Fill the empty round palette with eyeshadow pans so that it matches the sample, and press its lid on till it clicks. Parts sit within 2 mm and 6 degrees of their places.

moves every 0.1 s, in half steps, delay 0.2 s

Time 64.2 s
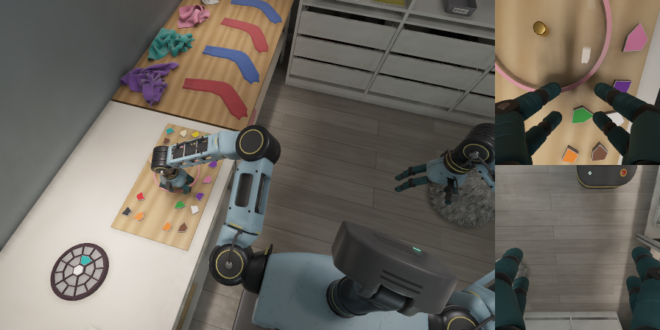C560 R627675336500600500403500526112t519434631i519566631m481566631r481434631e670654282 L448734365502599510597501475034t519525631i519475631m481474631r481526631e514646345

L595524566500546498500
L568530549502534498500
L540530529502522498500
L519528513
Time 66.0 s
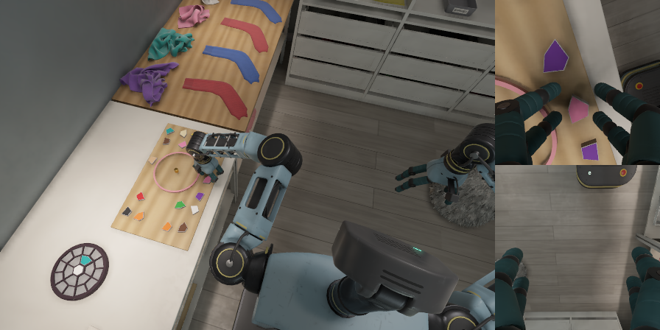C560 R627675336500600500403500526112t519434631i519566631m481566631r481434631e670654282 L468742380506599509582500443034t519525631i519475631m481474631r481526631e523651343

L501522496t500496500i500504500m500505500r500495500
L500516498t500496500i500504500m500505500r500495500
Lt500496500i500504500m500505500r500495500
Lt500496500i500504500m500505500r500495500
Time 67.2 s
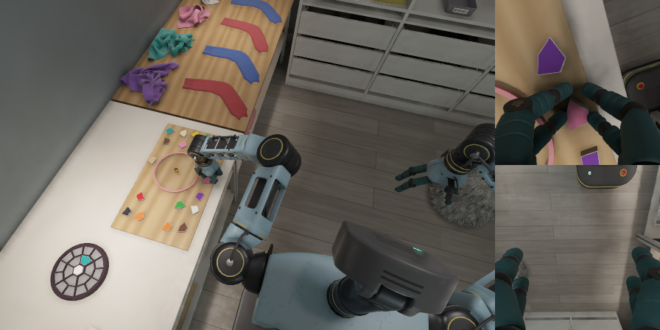C560 R627675336500600500403500526112t519434631i519566631m481566631r481434631e670654282 L468746379506599509582500443006t519511631i519489631m481481631r481518631e523653343

L498496498r500491498
L498492498t500497499i500504498m500507498r500493498
L500480498t500497499i500504498m500508497r500492497
L497468496t500496499i500505498m500509497r500491497
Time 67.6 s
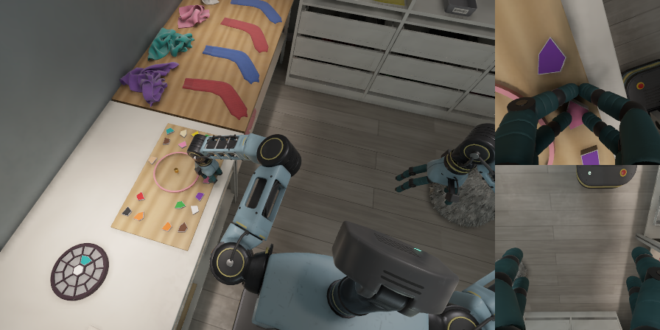C560 R627676336500600500403500526112t519434631i519566631m481566631r481434631e670654282 L468745379506599509582500443000t519508629i519494628m481486630r481513630e523652343

L488460490t500496498i500506497m500511496r500489496
L474456478500502500500t500495498i500507497m500512496r500488495
L448458459500504500500i500508496m500513495r500487494e470472503
L424462439500506500500t500494497i500510495m500514494r500486493e453470509
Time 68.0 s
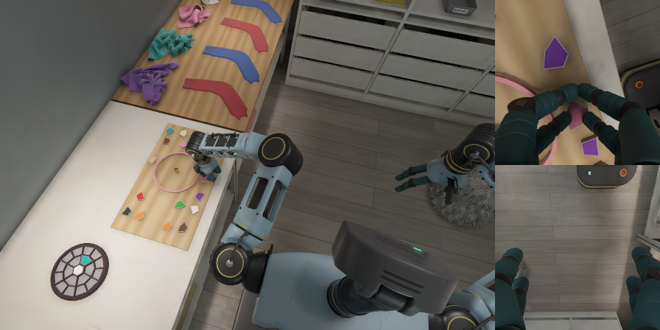C560 R627675336500600500403500526112t519434631i519566631m481566631r481434631e670654282 L466739378506599509582500442000t519506629i519494628m481486630r481513630e523649342

L398472419500508500500i500511495m500516493r500484493e430474515
L383482406500510500500t500493496i500512494m500517492r500483492e414486520
L374490399498512500500t500492496i500513493m500518491r500482491e396490519
L371496398498512500500t500491496i500513493m500519491r500481491
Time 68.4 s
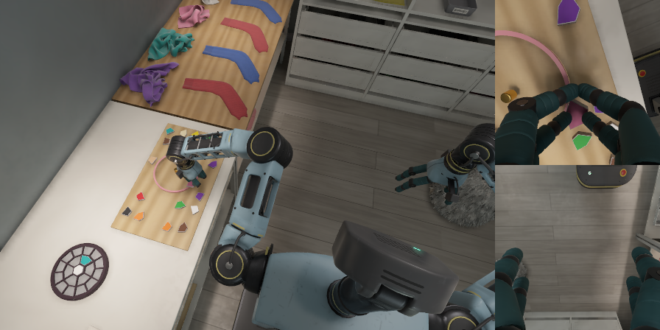C560 R627676336500600500403500526112t519434631i519566631m481566631r481434631e670654282 L450733365507599509579500439000t519506629i519495628m481486630r481513630e512644344

L371498398498512500500t500491495i500514492m500521490r500480490
L371500398498510502500t500490495i500516491m500522489r500479489
L371500396498510502500t500489494i500517490m500523488r500477488
L371500396500510502500m500524487r500476487
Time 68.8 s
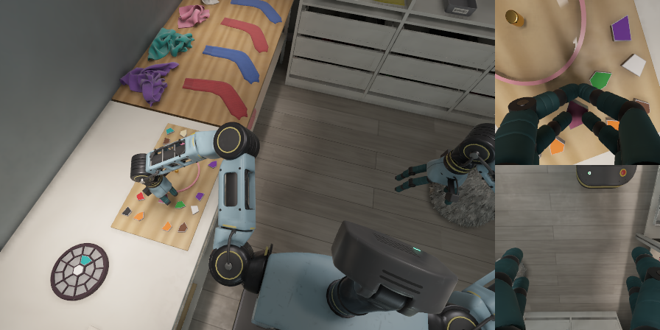C560 R627675336500600500403500526112t519434631i519566631m481566631r481434631e670654282 L427733347508599508574500433000t519506628i519495628m481486630r481513630e491644346

L371498396500512502500t500488494i500519489m500525487r500475487e370520467
L373498397500512502500t500487493i500520488m500526486r500474486e374522456
L371498398500512502500i500520487m500527485r500473485e378530445
L371500398498510502500t500486492i500521486m500528484r500472484e382536434
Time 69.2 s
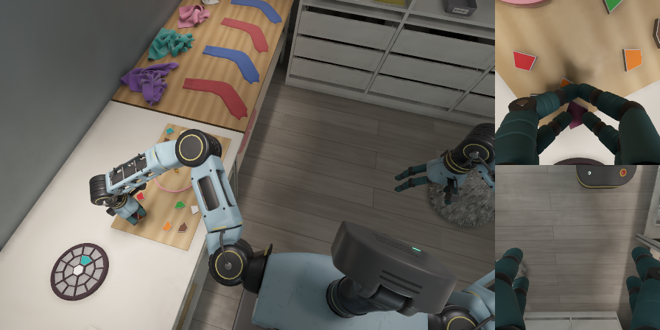C560 R626675336500600500403500526112t519434631i519566631m481566631r481434631e670654282 L404733329509599508569499428000t519506628i519495628m481486630r481513630e467648341

L371504396499510504500t500485492i500522485m500529483r500471483
L373508397501510504500t500484491i500523485m500530482r500470482
L385514405501510504500i500524484m500531481r500469481
L399522417501510504500t500483490i500525483m500532480r500468480
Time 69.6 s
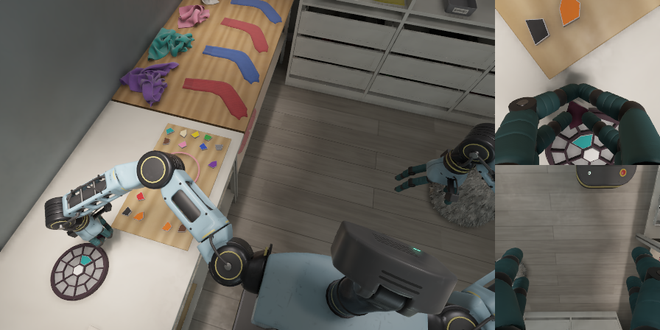C560 R626675336500600500403500526112t519434631i519566631m481566631r481434631e670654282 L381734311509599507564499423000t519506628i519496628m481486630r481513630e446655327

L424530439i500526482m500533479r500467479
L448532459501504504500t500482489i500526481m500534478r500466478
L472530481t500481488i500527480m500535477r500465477
L489524494i500528479m500536476r500465476
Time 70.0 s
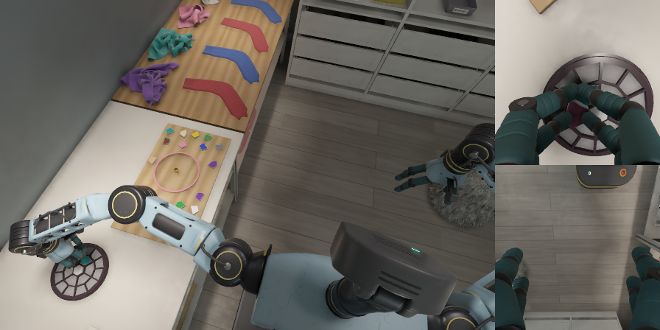C560 R626675336500600500403500526112t519434631i519566631m481566631r481434631e670654282 L366739298510599506561499420000t519506628i519496627m481486630r481513630e433665310

Lt500480488i500529478m500537475r500464475
L500504500t500480487i500530477m500537474r500463474
Lt500479487
hold
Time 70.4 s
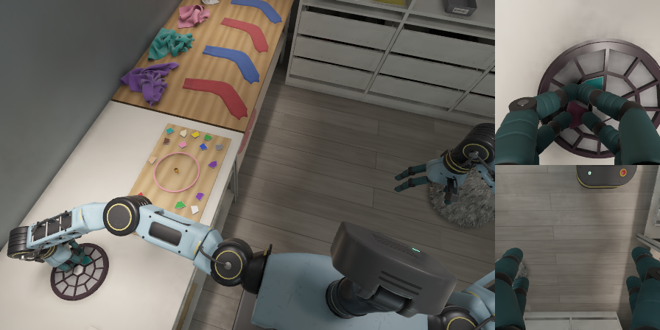C560 R626675336500600500403500526112t519434631i519566631m481566631r481434631e670654282 L365742298508599506560500420000t519505628i519496627m481486630r481513630e432666308

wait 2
L502498498
L504500497
L506500497500502500500
L506502497
L504504497
L502506498
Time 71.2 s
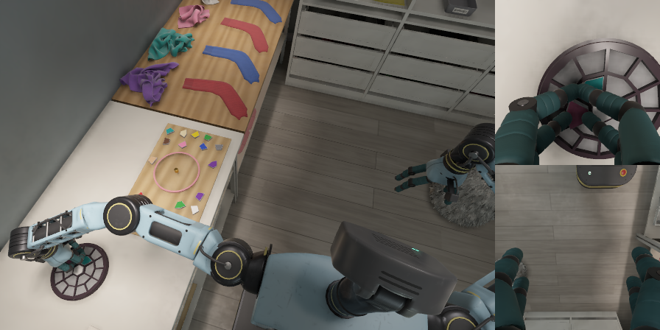C560 R626675336500600500403500526112t519434631i519566631m481566631r481434631e670654282 L365742298508599506560500420000t519505628i519496627m481486630r481513630e432666308

L502508498
L502508498
L502508498
hold
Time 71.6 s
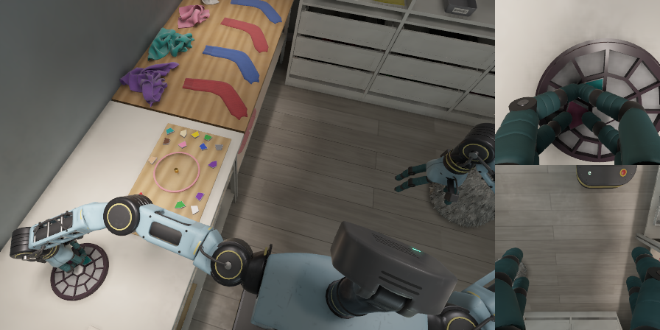C560 R626675336500600500403500526112t519434631i519566631m481566631r481434631e670654282 L365744298508599506560500420000t519505628i519496627m481486630r481513630e432666308

hold
hold
hold
hold
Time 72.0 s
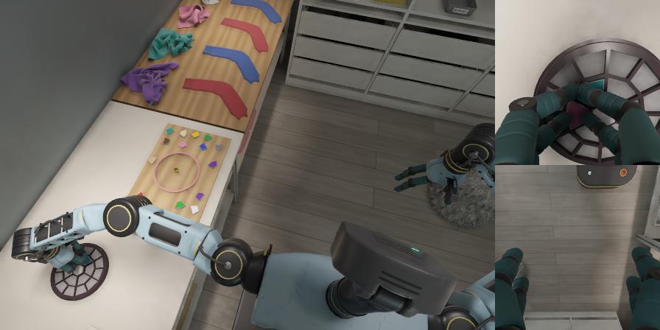C560 R626675336500600500403500526112t519434631i519566631m481566631r481434631e670654282 L365745298508599506560500420000t519505628i519496627m481486630r481513630e432667308

hold
L504498497
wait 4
Lt500483489i500526480m500534477r500466477
Lt500496497i500510494m500518491r500482491
Lt500513502i500487502m500497499r500504499
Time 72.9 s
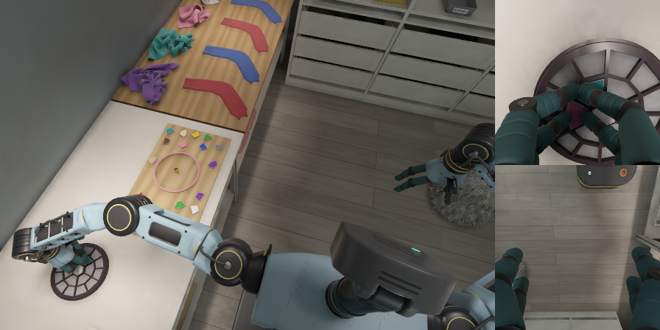C560 R626675336500600500403500526112t519434631i519566631m481566631r481434631e670654282 L365745298508599506560500420000t519506628i519496627m481486630r481513630e432666308

Lt500519503i500479504m500489501r500513501
Lm500487501r500515501
Lr500511501
Lm500496501r500511502
Lr500510502
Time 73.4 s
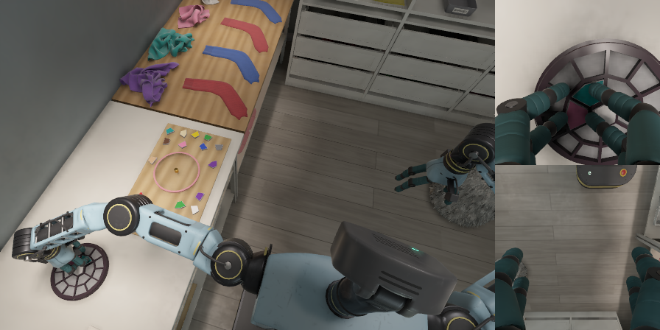C560 R626675336500600500403500526112t519434631i519566631m481566631r481434631e670654282 L365745298508599506560500420029t519523631i519479631m481477631r481518629e432666308

L500498498r500509502
L500498498i500499500
L502490498
L502480498r500504501
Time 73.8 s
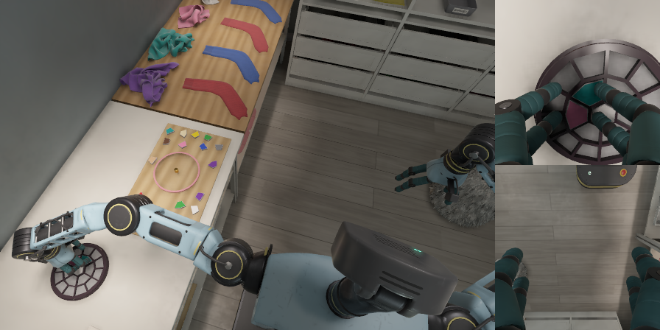C560 R626675336500600500403500526112t519434631i519566631m481566631r481434631e670654283 L365744298508599506560500420033t519525631i519475631m481474631r481526631e432666308

L508468501r500499500
L519462505500498502500r500496500
L541462515500494502500
L570464526500490500500r500496500
